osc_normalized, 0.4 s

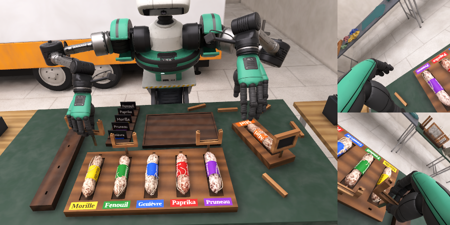R 500 -278 972, 1 -1 -100, 100 -4 1, 8, tips 15 34 124, 22 58 126, 4 56 125, -13 54 122, -27 54 109. L 580 215 1110, 0 0 -100, -100 1 0, 96, tips 15 12 123, 21 -106 124, 4 -106 125, -13 -107 122, -28 -104 102. Base. Camera 1141 22 1485, -82 -2 -57, 1 100 -5

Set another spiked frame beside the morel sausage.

[-0.022, 0.023, -0.174, 0.001, -0.006, 0.293, 1.00, 0.000, 0.000, 0.000, 0.000, 0.000, 0.000, 0.000, 0.000, 0.000, 0.000, 0.000, 0.000, 0.000, 0.000, 0.000, 0.000, 0.000, 0.000, 0.000, 0.000, 0.000, -1.00, 0.000, 0.000, 0.000, 0.000, 0.000, 0.000, 0.000, 0.000, 0.000, 0.000, 0.000, 0.000, 0.000, 0.000, 0.000, 0.000, 0.000, 0.000]
